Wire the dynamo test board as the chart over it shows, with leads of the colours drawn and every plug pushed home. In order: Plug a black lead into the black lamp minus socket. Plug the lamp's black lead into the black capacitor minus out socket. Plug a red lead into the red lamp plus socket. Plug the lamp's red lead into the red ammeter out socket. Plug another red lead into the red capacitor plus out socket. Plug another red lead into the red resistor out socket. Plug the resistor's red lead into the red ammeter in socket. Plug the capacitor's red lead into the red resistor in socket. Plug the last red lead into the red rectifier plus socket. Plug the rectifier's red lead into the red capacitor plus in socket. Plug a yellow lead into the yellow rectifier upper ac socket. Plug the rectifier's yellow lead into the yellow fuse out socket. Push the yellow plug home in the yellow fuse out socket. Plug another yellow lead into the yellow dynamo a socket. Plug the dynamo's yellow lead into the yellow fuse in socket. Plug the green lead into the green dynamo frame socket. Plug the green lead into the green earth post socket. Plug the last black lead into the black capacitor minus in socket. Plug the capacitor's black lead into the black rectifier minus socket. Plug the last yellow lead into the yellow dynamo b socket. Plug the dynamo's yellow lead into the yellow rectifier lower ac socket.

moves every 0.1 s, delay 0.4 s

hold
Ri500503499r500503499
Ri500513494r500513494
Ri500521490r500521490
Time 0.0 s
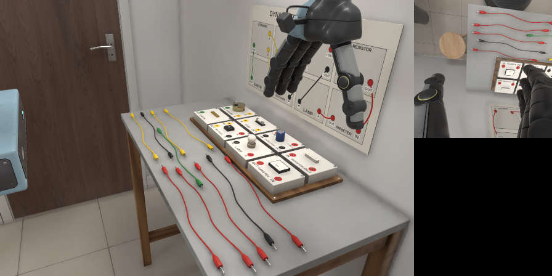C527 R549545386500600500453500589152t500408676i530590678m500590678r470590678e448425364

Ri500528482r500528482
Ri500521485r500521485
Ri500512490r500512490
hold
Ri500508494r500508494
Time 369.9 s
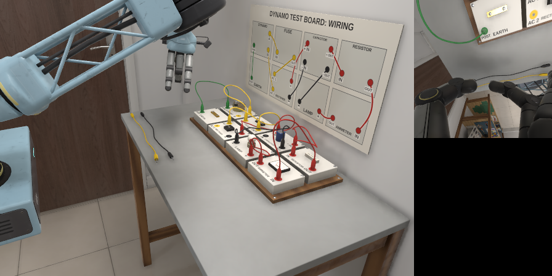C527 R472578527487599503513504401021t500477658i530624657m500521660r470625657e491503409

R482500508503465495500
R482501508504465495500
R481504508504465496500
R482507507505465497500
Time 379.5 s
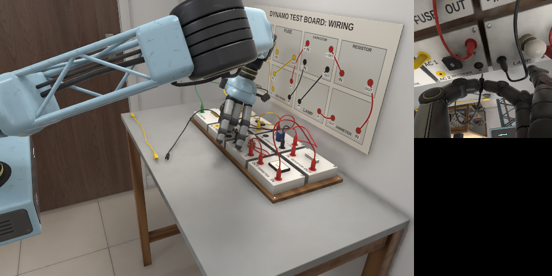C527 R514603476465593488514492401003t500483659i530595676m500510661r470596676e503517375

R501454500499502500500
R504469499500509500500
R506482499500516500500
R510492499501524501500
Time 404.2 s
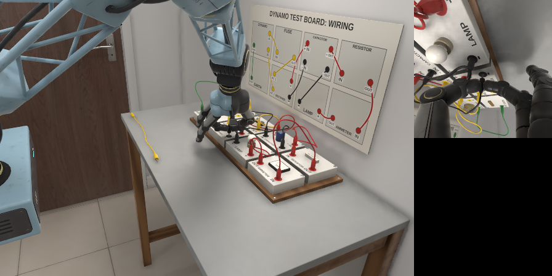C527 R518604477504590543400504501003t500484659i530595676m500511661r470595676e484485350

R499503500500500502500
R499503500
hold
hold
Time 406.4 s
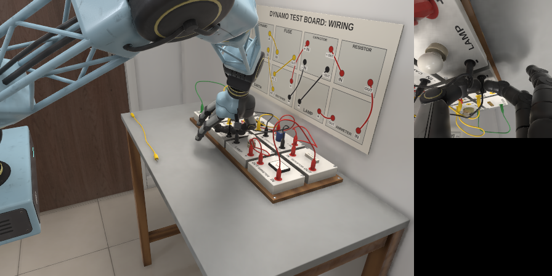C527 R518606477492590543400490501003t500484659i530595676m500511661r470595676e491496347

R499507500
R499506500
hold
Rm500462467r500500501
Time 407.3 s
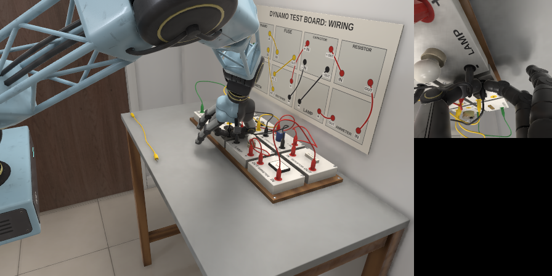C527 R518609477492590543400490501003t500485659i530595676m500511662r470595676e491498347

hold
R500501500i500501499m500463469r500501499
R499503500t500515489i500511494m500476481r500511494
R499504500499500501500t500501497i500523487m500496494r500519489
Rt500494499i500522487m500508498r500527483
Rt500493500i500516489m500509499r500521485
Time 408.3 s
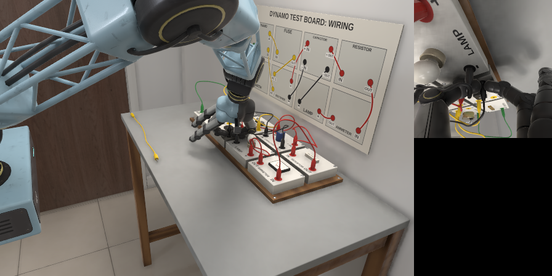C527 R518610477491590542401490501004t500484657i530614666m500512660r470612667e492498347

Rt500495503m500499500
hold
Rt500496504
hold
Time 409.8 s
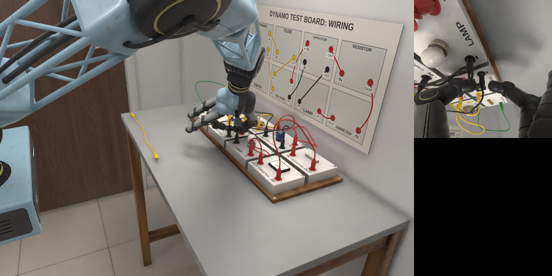C527 R518603477491590542401490501020t500476659i530625657m500520660r470624657e490495347

Rt500501500m500498500
Rt500504500m500495500
Rt500505500
Rm500495500
Rt500504500m500495500
Rt500503500m500495500
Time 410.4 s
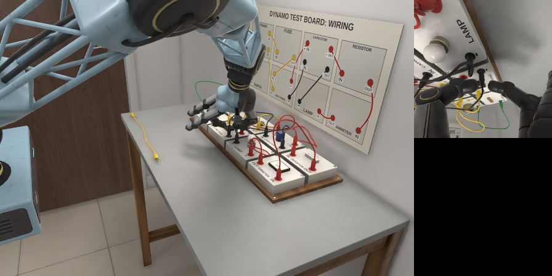C527 R518602477491590542401490501017t500478658i530625657m500519660r470624657e490495347

Rt500504500m500495500
Rt500504500m500495500
Rt500504500m500496500
Rt500504500
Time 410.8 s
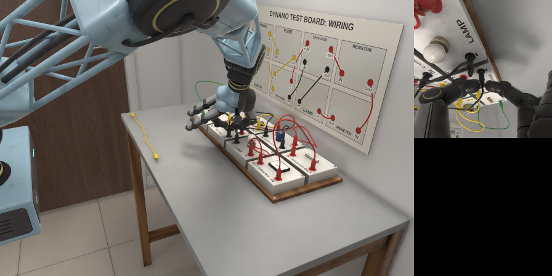C527 R518602477491590542401490501006t500483658i530625657m500513660r470624657e490495347

Rt500508494i500497503m500486491r500497502
Rt500516488i500493506m500474480r500493506
Rt500522482m500464468r500493506
Ri500492506r500492506
Rt500523482i500492506m500463468r500492506
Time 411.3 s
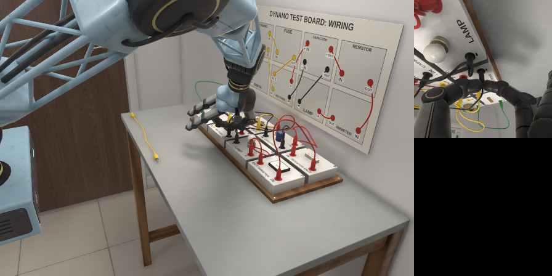C527 R518602477491590542401490501000t500486659i530625657m500509661r470624657e490495347

Ri500492506r500492506
Ri500492505r500492505
Ri500492505r500492505
R500502500i500492505m500463467r500492505
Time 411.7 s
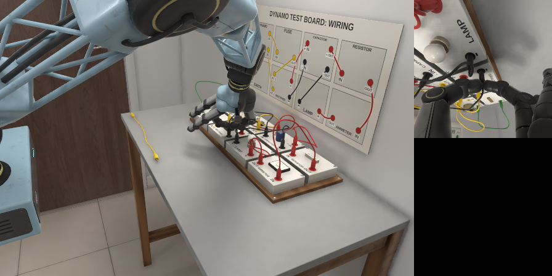C527 R518602477491590542401490501000t500487658i530618662m500510661r470617663e490495347

R500503500i500492505r500492505
R500504500i500492505r500492504
R500505500i500493504r500495502
hold
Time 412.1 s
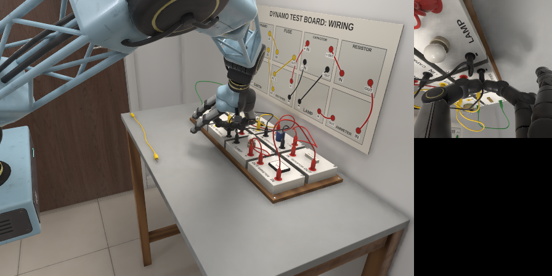C527 R518602477491590542401490501000t500487659i530608669m500509661r470607670e490495347

R500506500r500496501
hold
hold
hold
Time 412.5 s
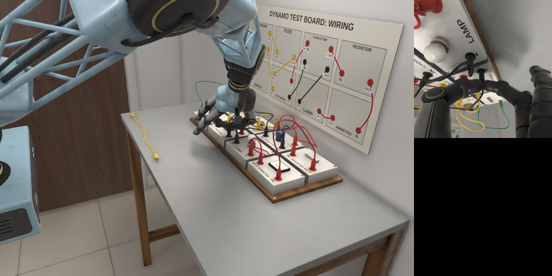C527 R518602477491590543401490501000t500487658i530599675m500510661r470598675e490495347

R500508500
R500510500
R500511500
R500508501
R500508500
hold
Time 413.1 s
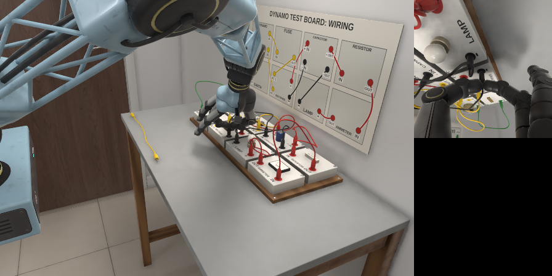C527 R518602477491590543401490501000t500487658i530597676m500510661r470594676e490495347

hold
R500507500t500513492m500478486
R500505500t500501500m500499500
R500504500t500499500m500500501
Rm500501500
Rt500498500m500501500
Rt500498500i500502499m500501499r500502499
Rt500494500i500503498m500505499r500504498
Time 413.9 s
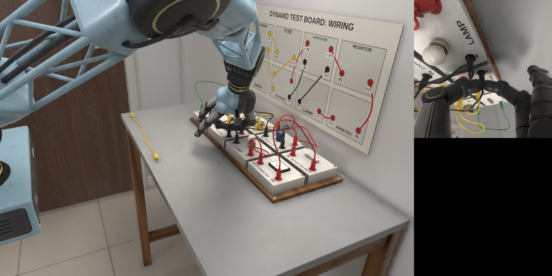C527 R518603477491590543401490501000t500487659i530597676m500510661r470594676e490495347

R500499500t500492500i500515491m500509499r500514493
R500499500i500516490r500522488
Rt500497500i500516490r500520488
Ri500514489m500502500r500515490
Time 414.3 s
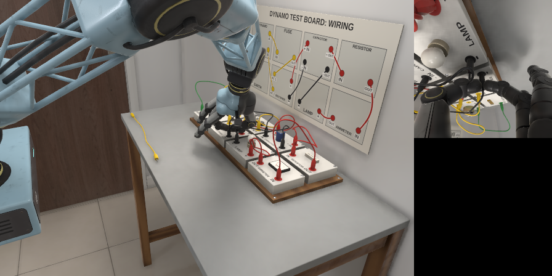C527 R518604477491590542401490501002t500485658i530597676m500511661r470594676e490496347

R500495497i500511491r500510492
R500485491
R499470488r500503497
R499457489i500502498r500503497
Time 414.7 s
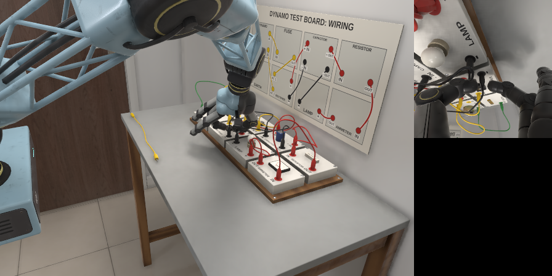C527 R518604477491590542401490501017t500478658i530613666m500519660r470614666e490496347

R499452494500498500500
R498456498500496500500r500505496
R493467504498491500500
R486481511496484500500r500503497
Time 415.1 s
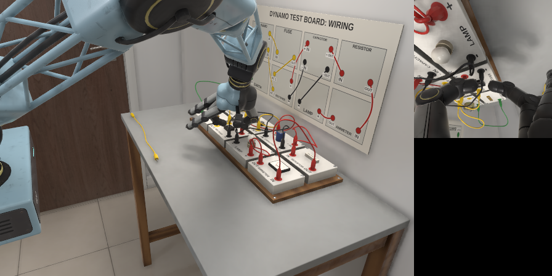C527 R518597474491590542401490502018t500478658i530623658m500520660r470622660e487492343

R480492518495476499500
R474498522494469499500
R471500523494465498500
R469503525494464497500
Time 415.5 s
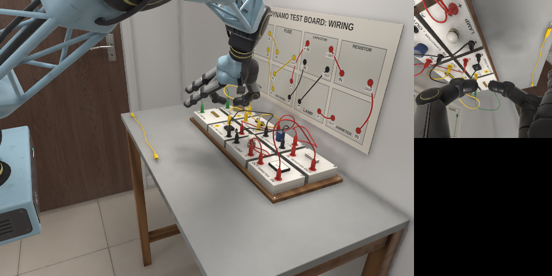C527 R516579473489591541401490495018t500478658i530624657m500520660r470624658e483487340

R468505525494464496500
R468508525495464495500
R469509525496464494500
R468510524496464494500
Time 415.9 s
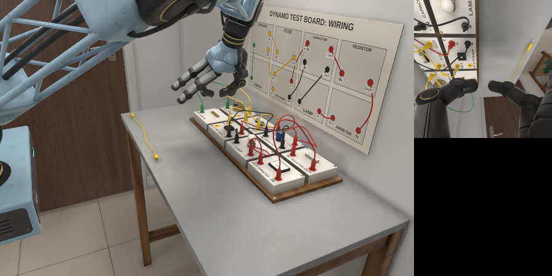C527 R506577481477594526412491454017t500478658i530624657m500520660r470625657e490493353

R468510524497464493500
R468510524498465493500
R467510523499465493500
R467510523501465493500
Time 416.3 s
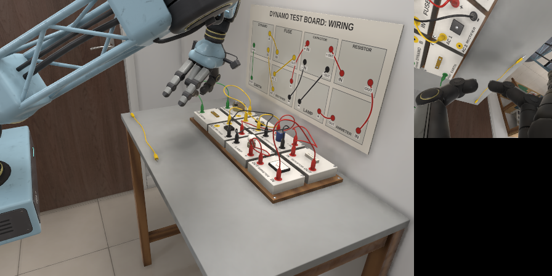C527 R492580491475597505448491415017t500478658i530624657m500520660r470625657e494498373

R467510523502464493500e496506532
R468510522502464493500e496507530
R468510522503465494500e496507528
R467509523504465494500e496507524
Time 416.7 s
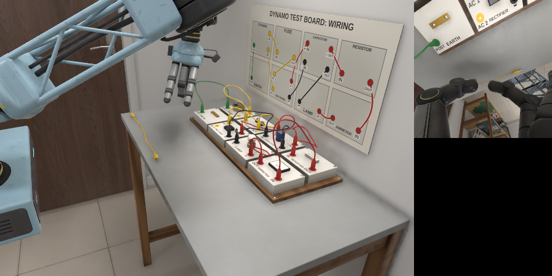C527 R478584501487599491499491400017t500478658i530624657m500520660r470625657e494500392

R467510522505465495500
R468511522506465496500
R469510521507465497500
R469511521507464497500
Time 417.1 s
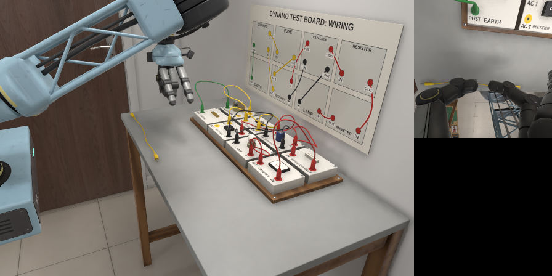C527 R464589511502600491550491414017t500478658i530624657m500520660r470625657e492503405

R469513522507464498500
R469515522507465499500e505523512
R470516521508466501500e507528510
R471517520507467502500e508530508
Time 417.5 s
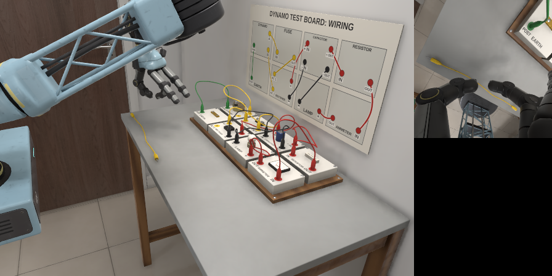C527 R450593521511599503587492452017t500478658i530624657m500520660r470625657e491507414

R474518518506470502500
R479520515506476502500
R487521510504484502500
R494523504502493502500
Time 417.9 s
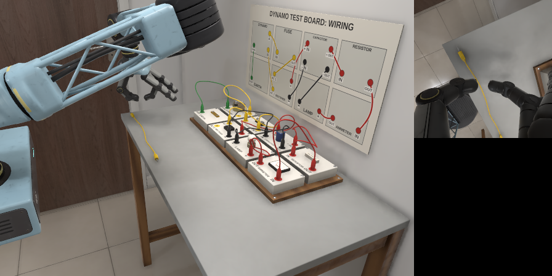C527 R437600531507598518600492503017t500478658i530624657m500520660r470625657e492516420

R499519501501498501500
R500509500
hold
hold
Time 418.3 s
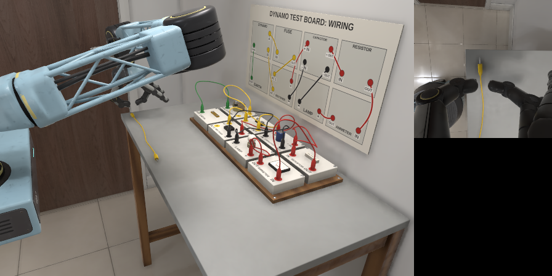C527 R427608537497597526592492538017t500478658i530624657m500520660r470625657e494527424

hold
R499505505
R497511510500499500500
R496514511e498514511
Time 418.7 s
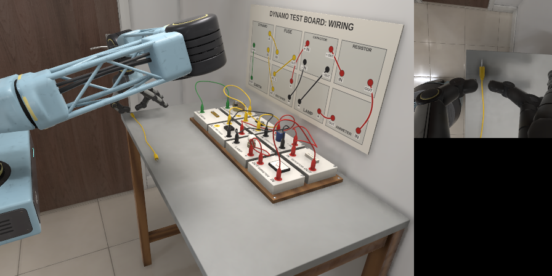C527 R427613538496596527591493540017t500478658i530624657m500520660r470625657e495530424

R498512507500499500500e500512506
R499510503
R499509501
R500506500
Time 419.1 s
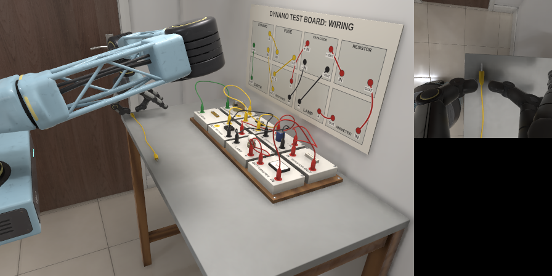C527 R426615540496596526591493541017t500478658i530624657m500520660r470625657e494531427

hold
hold
R500499500t500501500m500498500
R500497500t500504500m500495500
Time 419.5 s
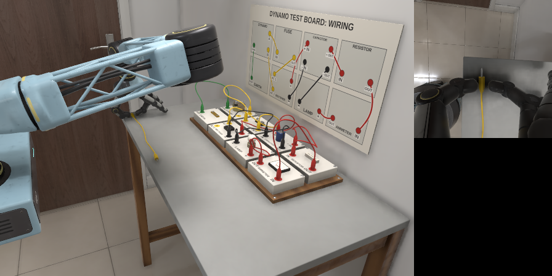C527 R425620542496596526591493542017t500478658i530624657m500520660r470625657e494535429

Rt500505500m500495500
Rm500495500
Rt500504500m500494500
Rt500503500m500495500
Rt500504500m500494500
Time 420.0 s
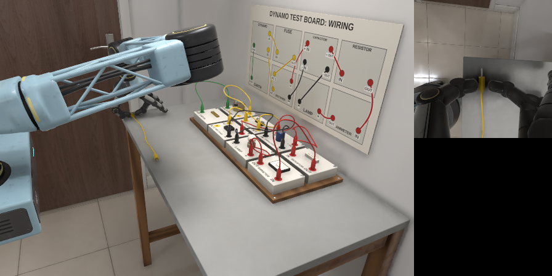C527 R425620542495596526591493541015t500480658i530624657m500518660r470625657e493535429

Rt500500499m500497498r500499501
Rt500504496i500497503m500491494r500495505
R500498500t500507495i500494505m500487491r500493506
R500487499t500508495i500493506r500493506
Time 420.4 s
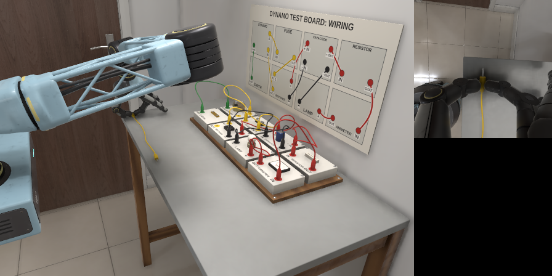C527 R425620542496596526591493541004t500484658i530624657m500512661r470625657e493535429

R501474499500501500500t500510495i500492506m500486492r500492506
R507465496498505499500t500510494i500492506m500485491r500492506
R514461492496511499500t500511494i500492506m500484491r500492506e496473493
R524463487493520498500i500492505r500492505e494470493
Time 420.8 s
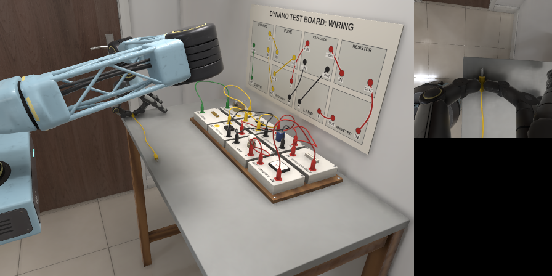C527 R425619542496596526591493541004t500484658i530622659m500511660r470621660e493535429

R533468482489528498500i500492505r500492505e492467494
R538470480487532498500t500511493i500492505r500493505e491468495
R539471479487533499500i500492505r500492504e492473494
R540473479487533501500i500492504r500495503
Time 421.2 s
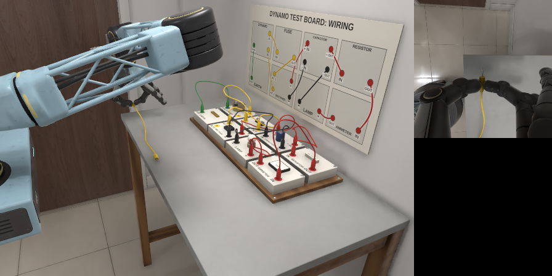C527 R428606540498597524594493534003t500484658i530613666m500511660r470612667e492525426

R540475479487533502500i500492504r500500499
R540482479487533504500i500493503r500498501
R541490478488533505500
R542498478489532506500r500495502
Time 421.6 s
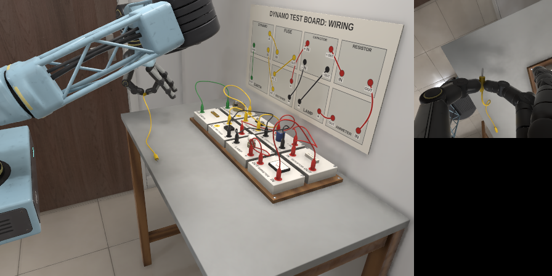C527 R444592531507600506599494491003t500484658i530604672m500511660r470604673e490512423

R541504478490532508500
R541506478491532509500
R541507477492532510500r500497501e515517480
R539506478493531510500e516519476
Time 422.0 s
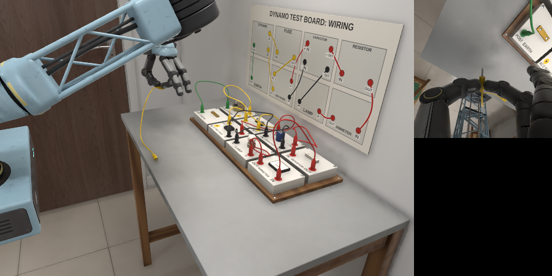C527 R461584522499599487584494445003t500484658i530595676m500511660r470600674e489507418

R536509479495529510500e515517474
R529515484497523508500
R520523488498516506500
R510537494499508503500
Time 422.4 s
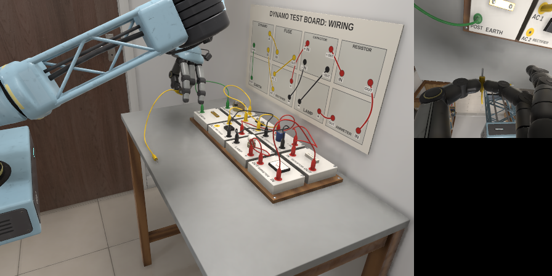C527 R476586513480596479554493416003t500484658i530595676m500511660r470597675e494512410

R503546498
R500541500
R499529500
R500514500
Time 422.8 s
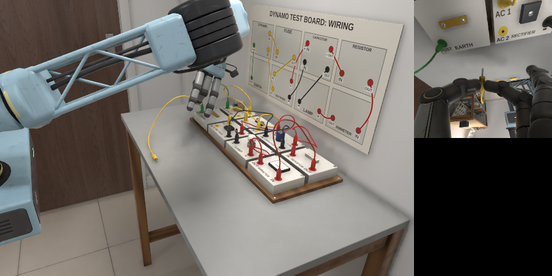C527 R490593505458590486517492402003t500484658i530595676m500511660r470595676e500520401

R500504500
hold
hold
R503497500
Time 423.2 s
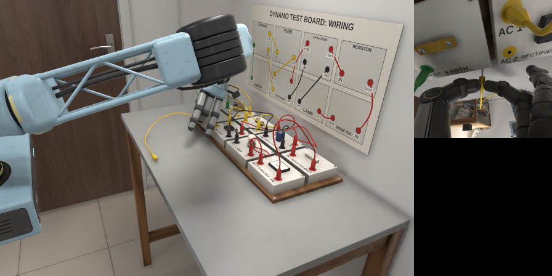C527 R491610505457589486515492401003t500484658i530595676m500511660r470595676e503528401

R507493501
R508491501501500498500
R507491501501500497500
R507491501500500497500t500510493m500486492
